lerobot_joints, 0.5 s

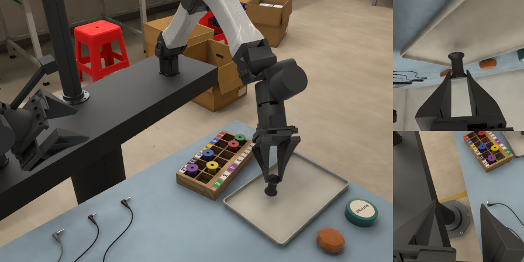R joints -13 -22 139 68 43 106, 255 -187 987, 11 73 -68, 88 -39 -28, 75. L joints 22 43 81 10 72 -18, 580 43 863, 50 -55 -67, 74 67 1, 27. Camera 813 -521 1388, -51 65 -57, 79 61 0
{"right_j1.pos": -13.0, "right_j2.pos": -22.0, "right_j3.pos": 139.1, "right_j4.pos": 67.7, "right_j5.pos": 42.8, "right_j6.pos": 105.6, "right_grip.pos": 100, "left_j1.pos": 22.3, "left_j2.pos": 43.5, "left_j3.pos": 81.2, "left_j4.pos": 10.2, "left_j5.pos": 71.6, "left_j6.pos": -18.2, "left_grip.pos": 35}

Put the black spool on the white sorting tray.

{"right_j1.pos": -13.0, "right_j2.pos": -22.0, "right_j3.pos": 139.1, "right_j4.pos": 67.7, "right_j5.pos": 42.8, "right_j6.pos": 105.6, "right_grip.pos": 100, "left_j1.pos": 22.5, "left_j2.pos": 44.4, "left_j3.pos": 81.6, "left_j4.pos": 8.3, "left_j5.pos": 72.2, "left_j6.pos": -18.3, "left_grip.pos": 22}
